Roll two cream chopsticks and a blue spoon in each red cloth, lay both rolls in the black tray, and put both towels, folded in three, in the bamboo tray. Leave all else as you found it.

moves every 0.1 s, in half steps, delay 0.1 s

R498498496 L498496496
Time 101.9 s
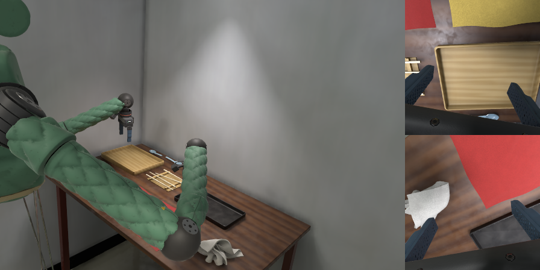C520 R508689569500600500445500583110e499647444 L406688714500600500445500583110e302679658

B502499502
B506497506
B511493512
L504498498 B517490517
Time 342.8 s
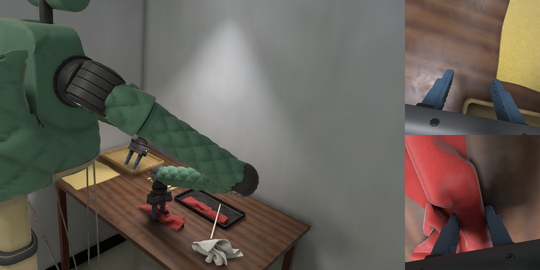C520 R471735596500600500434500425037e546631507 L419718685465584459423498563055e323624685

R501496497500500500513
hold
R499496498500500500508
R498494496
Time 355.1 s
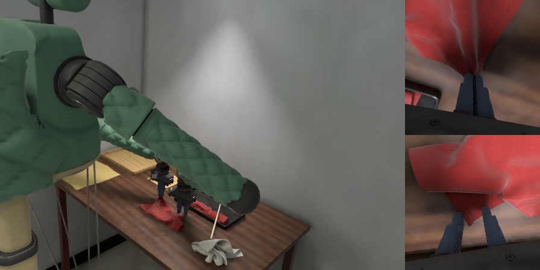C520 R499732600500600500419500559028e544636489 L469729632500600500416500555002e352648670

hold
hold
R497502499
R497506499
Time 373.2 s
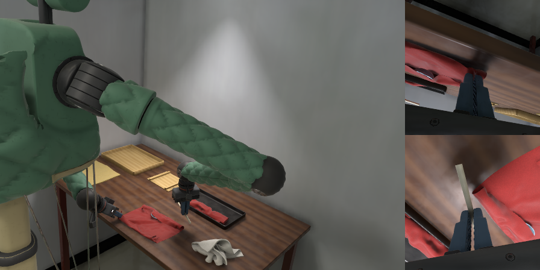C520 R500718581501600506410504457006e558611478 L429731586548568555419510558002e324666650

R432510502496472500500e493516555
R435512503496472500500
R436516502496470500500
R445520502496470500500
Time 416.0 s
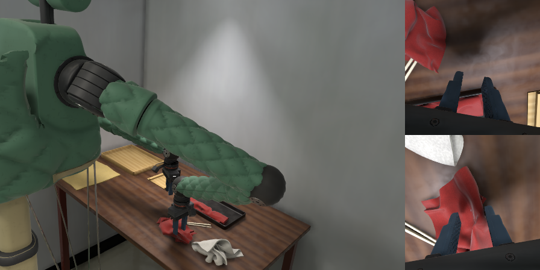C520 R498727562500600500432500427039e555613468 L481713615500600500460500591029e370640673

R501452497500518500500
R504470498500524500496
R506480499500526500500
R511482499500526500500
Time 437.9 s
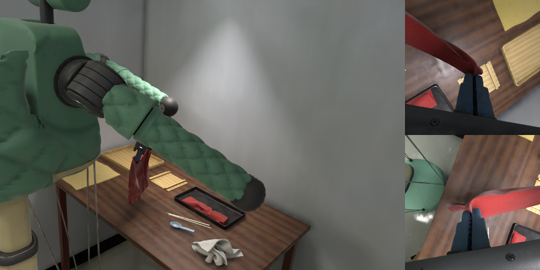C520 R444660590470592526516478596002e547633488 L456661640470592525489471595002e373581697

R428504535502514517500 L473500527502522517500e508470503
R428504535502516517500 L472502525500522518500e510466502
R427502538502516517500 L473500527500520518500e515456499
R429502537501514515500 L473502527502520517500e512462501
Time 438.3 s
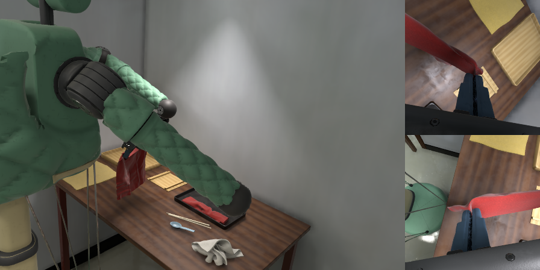C520 R430661598463587531530479593002e538644497 L450661645462587530508471595002e374572698

R427506538502514517500 L470504526502522517500e506482499
R428506540502516517500e420580524 L467504528500522518500e498490501
R430504539501514515500e390602508 L468502529501520515500
R429508537501512515500e376606501 L466508530501518515500
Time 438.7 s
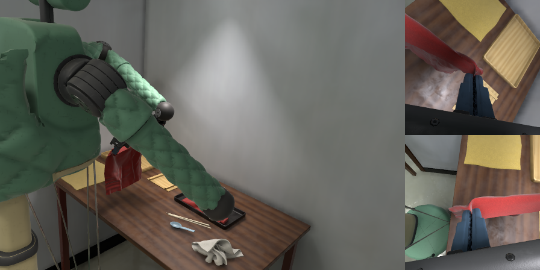C520 R416662608457582537543482589002e524657505 L444662651456582536526473593002e374566698

R432504538503510514500e371590497 L465502533503514514500
R432508538504506512500e364584496 L460506536504510512500
R435510536504502509500e367572497 L458508536504508509500
R439510535504502509500e379558499 L455508536504508509500
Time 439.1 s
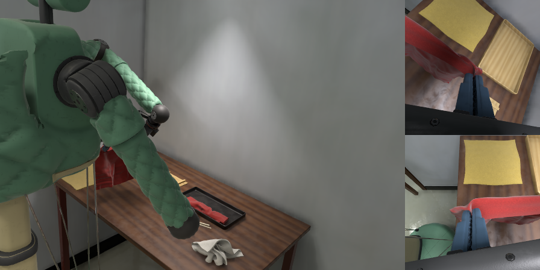C520 R403664617452577542551485585002e496678505 L435664658451577541537476590003e370564699

R445510529504502509500e417536508 L460508533504506509500
R457508521504500507500e455516513 L470506526504506507500
R469504513503500505500e475506512 L480504519503506505500
R482500504 L492500511
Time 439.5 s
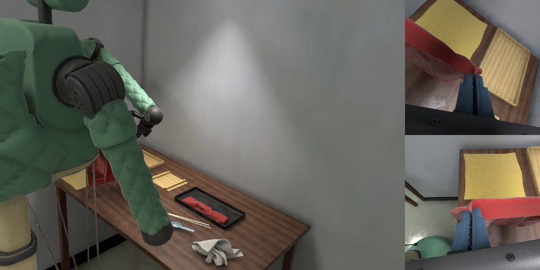C520 R392667625449573546553485583002e477687506 L426667664448573544542476588003e364564701

hold
hold
hold
hold
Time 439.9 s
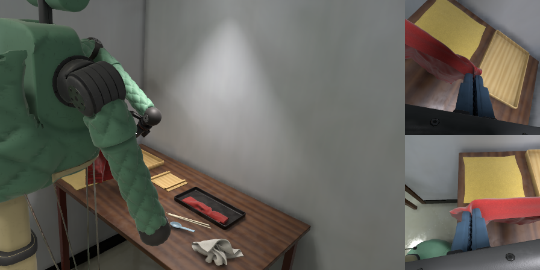C520 R390667627449572546554485583002e476687506 L424667666447572545543477587003e363564701

hold
L504496500
hold
hold
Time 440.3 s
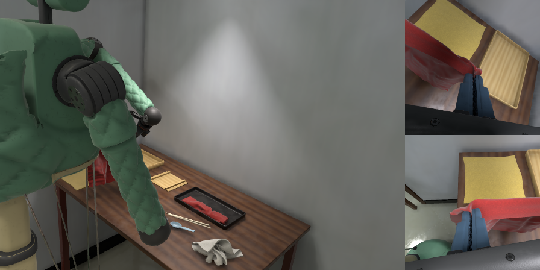C520 R390667627449572546554485583002e476687506 L424667666447572545543477587003e363564701

hold
hold
hold
hold
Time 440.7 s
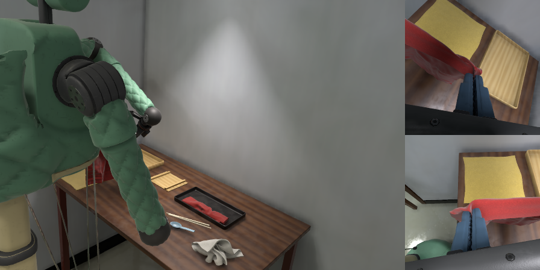C520 R390667627449572546554485583002e476687506 L424667666447572545543477587003e363564701

hold
hold
hold
hold
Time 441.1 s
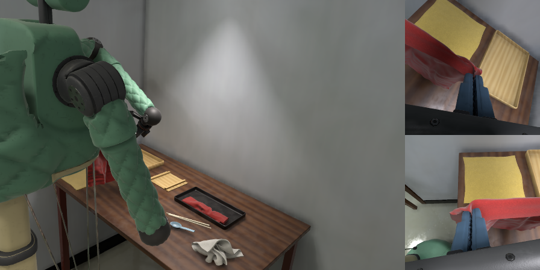C520 R390667627449572546554485583002e476687506 L424667666447572545543477587003e363564701

R501510488497498499500 L511508495499502498500
R508522480495498498500 L519520488497502495500
R518532473493498495500 L528530480496502491500
R524536468492498493500 L534534474493502490500
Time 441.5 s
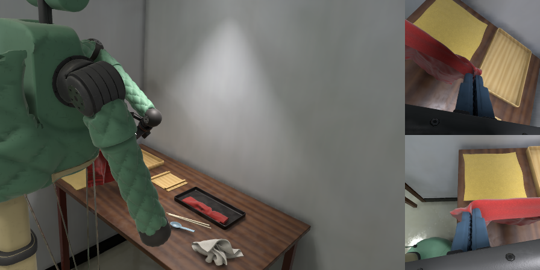C520 R392669625450573545554486583002e477687504 L425670664448573544542477588003e364566700

R529538463489498492500 L538536472493502490500
R531538463489500492500e531492476 L539536472493502490500
R531534463489502492500e531490476 L543532470492502488500
R531532460489500492500e530490474 L542530468492502488500
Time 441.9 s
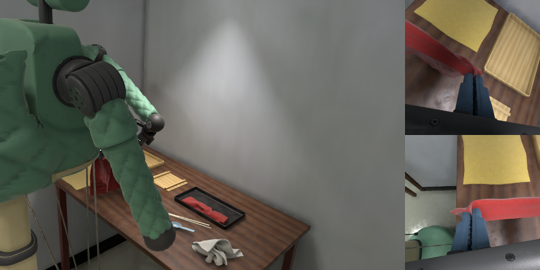C520 R399678619455579541553487584002e482686498 L432678658453579540541480589003e369572699

R533534459489500492500e527490473 L542532468494502487500
R532536462488500493500e525492474 L540534469494502487500
R531536463488500493500e522490478 L539534472492502488500
R529538463488500490500e523490480 L539536472491502487500
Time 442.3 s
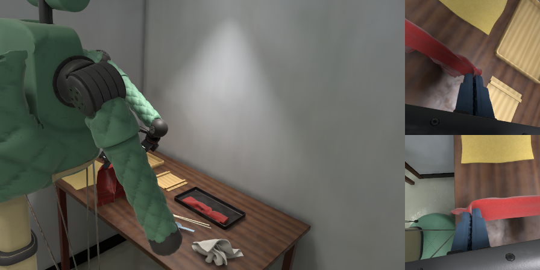C520 R407685612460585535554490584002e487684491 L440685651459584535539482590003e374579697

R529542463488500488500e522490482 L539538472491502487500
R527542464488500488500e521492483 L538540472491502487500
R528542466488500490500e518492482 L536540473491502487500
R528542466488500490500e518492482 L536540473490502485500
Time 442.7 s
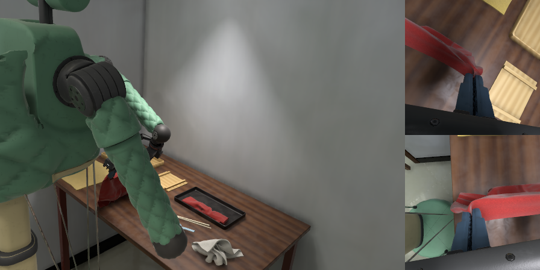C520 R414694606468590529554492584002e491682486 L448694645466590528538486591003e377586695

R525542465488502490500e517490485 L536540473490502485500
R526544467488502490500 L537540475491500487500
R528544466486500489500 L537542475491500487500
R526542467487500491500 L537540475493502486500e513534487
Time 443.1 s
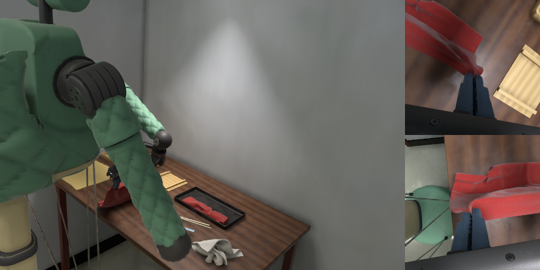C520 R421704599476595522555494583002e495680481 L455704638475595520537490592003e379593693

R528542466488500490500 L536540473493502486500e513532487
R528542466488500490500 L537538475491502487500e517532485
R528542466488502490500 L537540475492502488500
R528542466489502492500 L537540475494502487500
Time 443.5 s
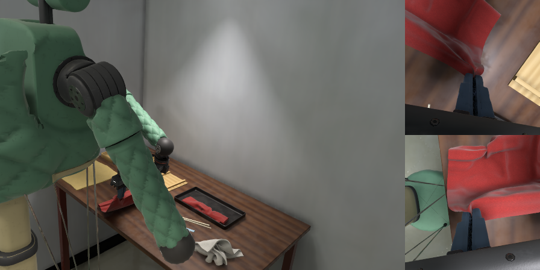C520 R428713593484598515555497583002e497679477 L462713632483598514536493593003e381600690

R527540464491500491500 L536540473494500487500
R525542465491500491500e513490487 L536538473494500487500
R526542467489502492500e513490491 L537538475494502487500
R526540467489502492500e511492490 L536536478493502486500
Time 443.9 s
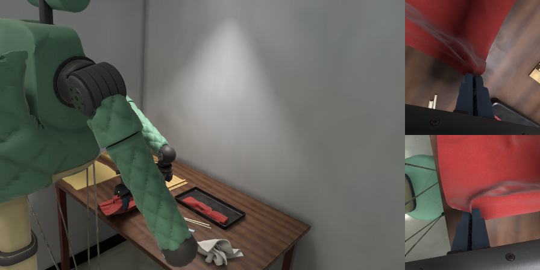C520 R435722587492599509556497583002e500677472 L469722626490599508535497593003e384608686

R524538468489500492500e509494491 L533536477492500488500
R520534472490500494500e506494495 L531530480495500489500
R515526477493502495500e504496496 L524524486496502491500
R508518480494500496500 L518516491496502493500
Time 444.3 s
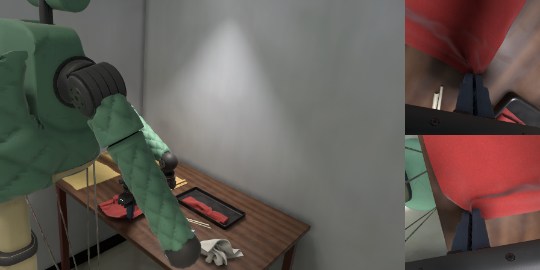C520 R442730582498600503557499582002e502675469 L475730620497600502535500594003e386615683

R500510487496500497500 L510506497
hold
hold
hold
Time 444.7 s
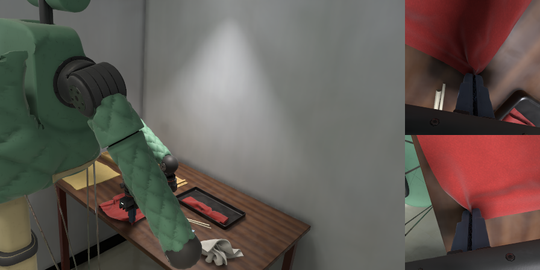C520 R444732580501600501558499581002e502675468 L477733619499600499536501593003e386617682

L504498503e495514494
Le476540487
Le463558483
Le458564478
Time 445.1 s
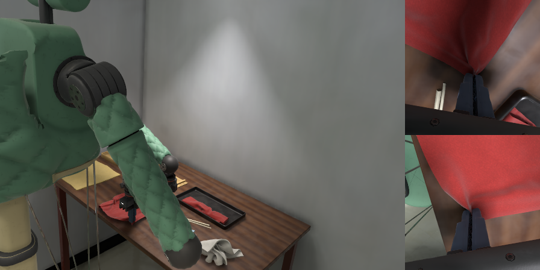C520 R444732580501600501558499582002e502675468 L478732618499600499536501593003e384621680

Le459562476
Le461562470
Le462562468
Le464562464
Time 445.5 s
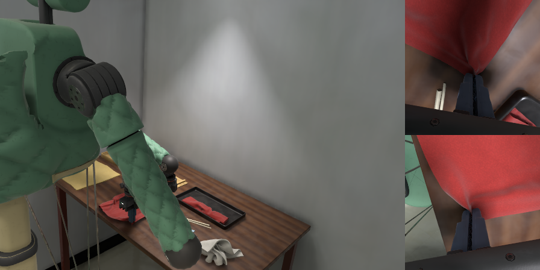C520 R444732580501600501558499581002e502675468 L478732618499600499536501593003e374635676

Le468560462
Le470558461
Le472556458
L502498504e475554454
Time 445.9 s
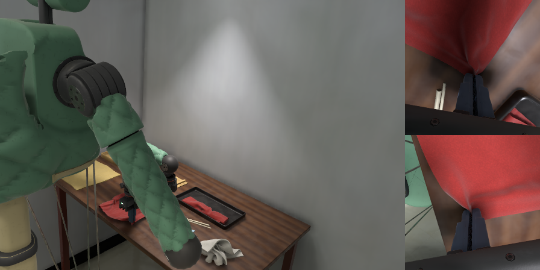C520 R444732580501600501558499581002e502675468 L478732619499600499536501593003e366648668

Le476554452
Le480554450
Le480554445
Le483550444
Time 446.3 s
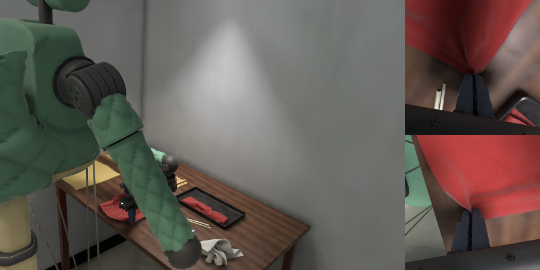C520 R444732580501600501558499581002e502675468 L478733618499600499536502593003e359660658

Le486548440
Le488548439
Le490544438
Le493542436
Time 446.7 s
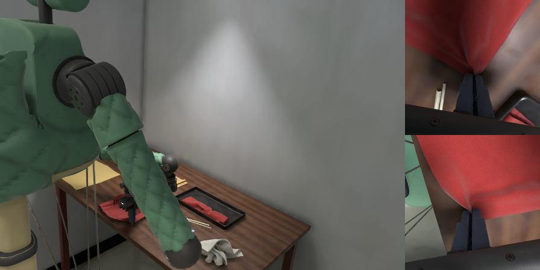C520 R444732580501600501558499581002e502675468 L478732619499600499536502593003e355671645

Le497540435
Le499540431
Le501536430
Le504534431
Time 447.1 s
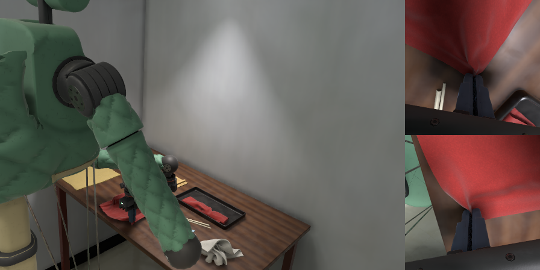C520 R444732580501600501558499581002e502675468 L478732619499600499536502593003e352680630

L500498504e505524446
Le505510475
hold
hold
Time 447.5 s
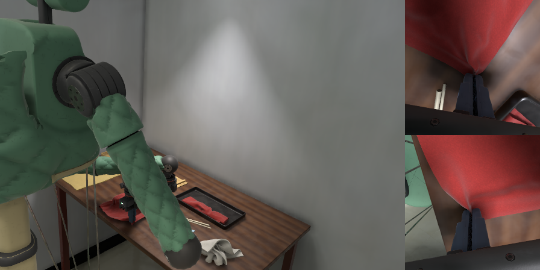C520 R444732580501600501558499581002e502675468 L478733618499600499536501593003e352685619

hold
R487484502 L495482507
R481466507498498501500 L487464513502498499500
R477450512498496501500 L478446520
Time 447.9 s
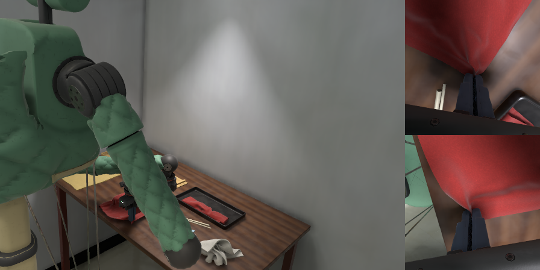C520 R443730581501600501558499582002e502675469 L477730619499600500535501594002e351685619

R474440515498494501500e502504539 L471436523501498497500
R472434520498494501500e502502546 L469432527504496498500
R472432520501494502500e500504545 L469430528504494500500
R474430520503494501500e501504542 L472430529504494500500
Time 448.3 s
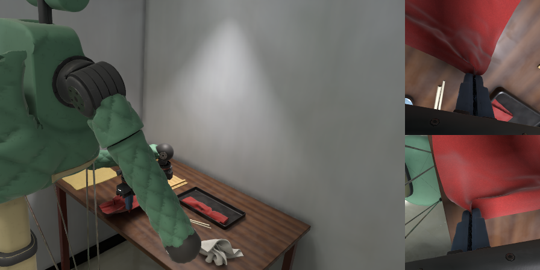C520 R439717585500600501555499584002e502676476 L471717624500600501532499595002e347684623

R475430521504492500500e500502545 L472428529506492499500
R473428522507490501500e500500545 L472426529509492500500
R475430521507490501500e501500547 L470428530509492500500
R479430521507492501500e501500547 L471430532509492500500e494480538
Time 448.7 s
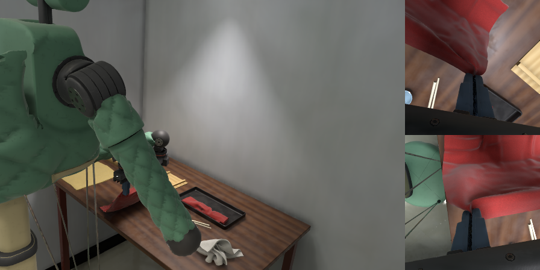C520 R434702590500600506549495587002e502676484 L464702630500600506527495596002e344682627

R482434518507492501500e503496543 L474434533509492500500e493464566
R487436515506490499500e509492540 L474436533509490500500e487448587
R495442512506488499500e512490534 L474440533508488498500e483440591
R503444510508482494500e522482536 L474442533508482494500e475438586
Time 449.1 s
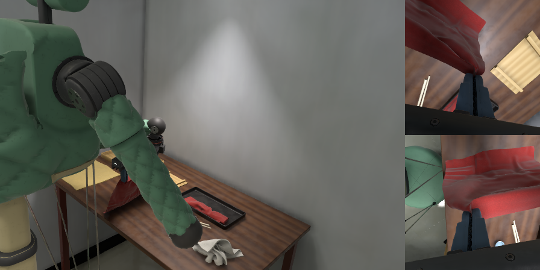C520 R432688594500599512544490589002e503676493 L459688637499599512520488597002e341675640

R507448510508478489500e532476538 L475446535508478489500e469440578
R514448511508476489500e537470540 L474446537509476487500e467438572
R520446513508474489500 L474444537509474487500e467434572
R523448515507474488500 L475446539509474487500e468428571
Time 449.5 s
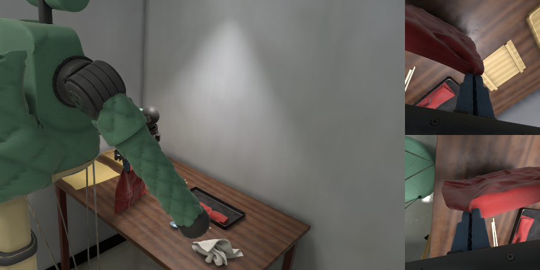C520 R435677598505598519527480594002e509671500 L453677645505598518501482598002e334662657

R524452517505474488500 L477452538510474488500e469432560
R528456520508474489500 L478454537510474488500e472452538
R532460520508476489500 L479458535509474487500e475476517
R532468520507476488500 L482468531511474486500
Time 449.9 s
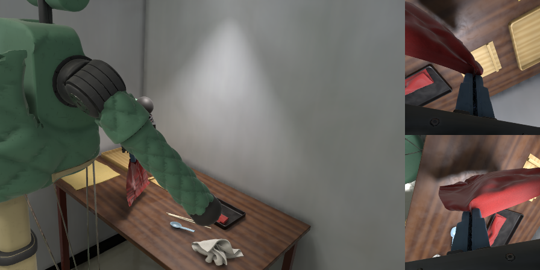C520 R441667603509596526507473596002e518663507 L448667653509596525481477595002e326648669

R533474522507474488500 L483474529512474488500
R530484521505476487500 L487484524509474487500
R530492521504476485500 L488492521506474486500
R530496521502476481500 L487496520505476482500
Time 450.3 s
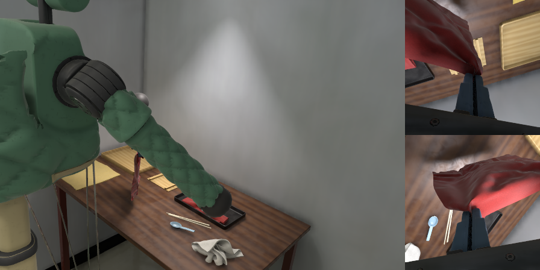C520 R448663608514593533487469594002e526655510 L444663659513594533459475588002e321648668

R530498521499478480500e532458520 L490498516501478479500
R531498523497480481500e531458523 L492498515501478479500
R535498525497480481500e528460520 L491498513499478480500
R535500525498478479500e527460518 L491498513498478479500
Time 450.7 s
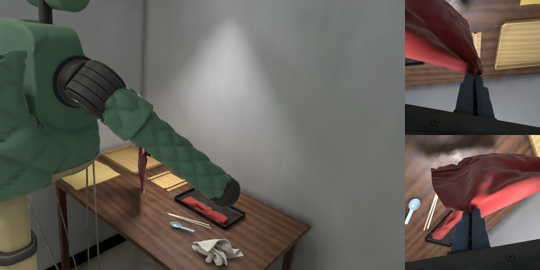C520 R455663614521591535468472590002e533647514 L442663663521591535442482580002e314650665

R536500527498478479500e525460519 L491500513500478478500
R534500528498480479500e524462517 L492500511501478479500
R536500527498480479500 L493500508499478480500
R538502528497478481500 L495502507499480480500
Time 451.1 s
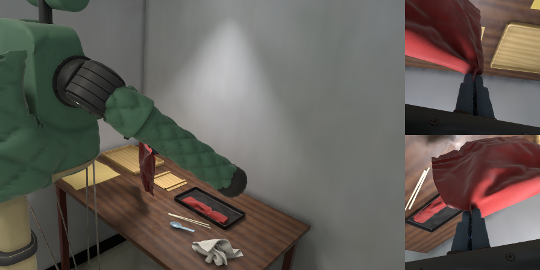C520 R462663620530587538450480584002e538638518 L441663666529588538428494569002e306652660

R539504530497478479500 L494504505498478479500
R540504531498480479500 L496502504498478479500
R537504531498480479500e521462514 L497504504499478480500e490536458
R537504529497480481500e521462512 L497504504500480482500
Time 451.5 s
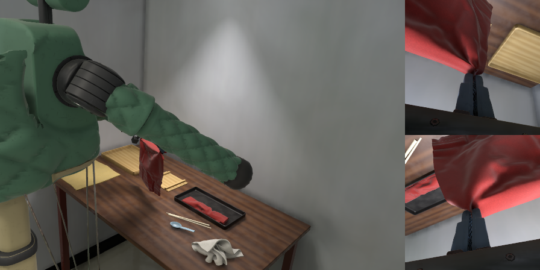C520 R471665628536583542435490575002e542632520 L440664667536583542418508556002e300656654

R533504526498482483500e515470508 L496504502501482484500
R528504520500486487500e512478505 L499504498500486487500
R520504513500490491500 L499502498500490491500
R512500505499496494500
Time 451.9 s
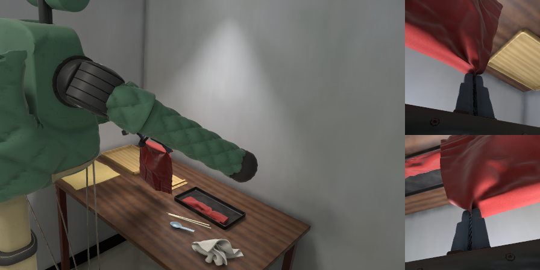C520 R477666633540579546426499567002e546625522 L439666668541580545413519546002e298662646

R506498499 L497498499502498499500
hold
hold
hold
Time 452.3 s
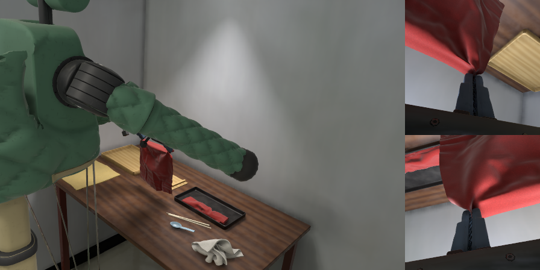C520 R478666634541579546425500566002e546624522 L439666668541579546413520544002e297663644

hold
hold
hold
hold
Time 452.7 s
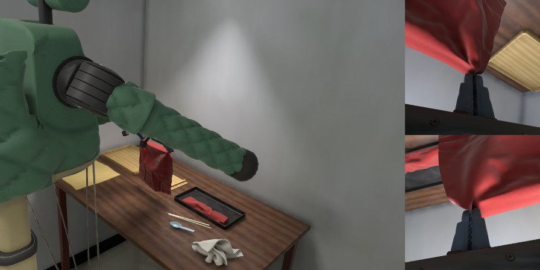C520 R478666634540579546425500566002e546624522 L439666668541579546413520544002e297663644

hold
hold
hold
hold
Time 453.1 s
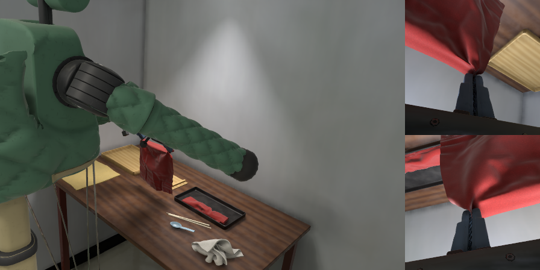C520 R478666634541579546425500566002e546624522 L439666668541579546413520544002e297663644

hold
hold
hold
hold
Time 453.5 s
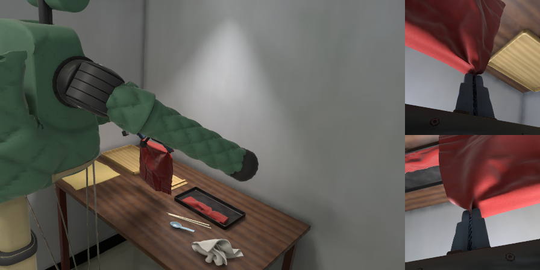C520 R478666634541579546425500566002e546624522 L439666668541579546413520544002e297663644

hold
hold
hold
hold
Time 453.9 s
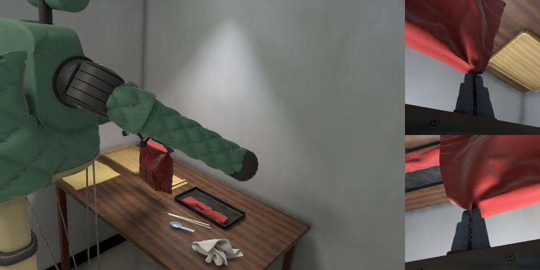C520 R478666634541579546425500566002e546624522 L439666668541579546413520544002e297663644

hold
hold
hold
Le512506496
Le519522475
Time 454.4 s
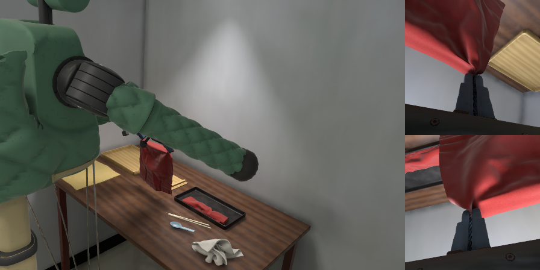C520 R478666634541579546425500566002e546624522 L439666668541579546413520544002e297663644

Le526538458
Le531546449
Le534548443
L500496500e536544442
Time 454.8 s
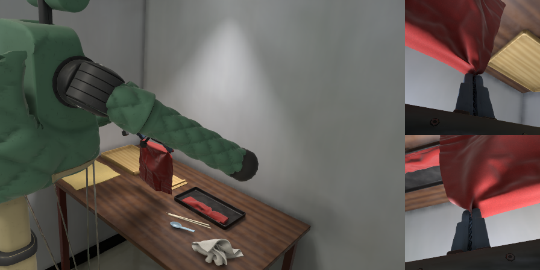C520 R478666634540579546425500566002e546624522 L439666668541579546413520544002e300670636

Le539542443
Le541542442
L497498499e536534451
Le524516477
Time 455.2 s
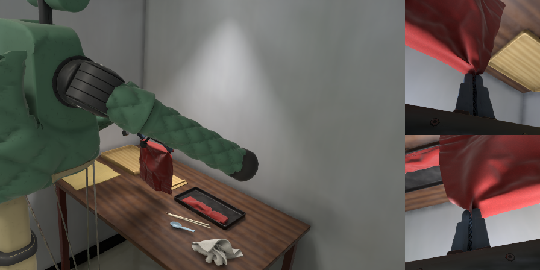C520 R478666634541579546425500566002e546624522 L439666668541579545413520544002e306679622

hold
R501500497
hold
hold
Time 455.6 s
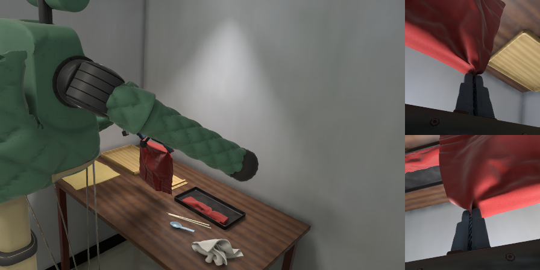C520 R478666634540579546425500566002e546624522 L439666668541579546413520544002e308681618

hold
R497510490 L495508494
R492522484501500497500 L489520487503500501500
R487532478503500496500 L483530479506500499500
R482538473504500496500 L479536475505500497500
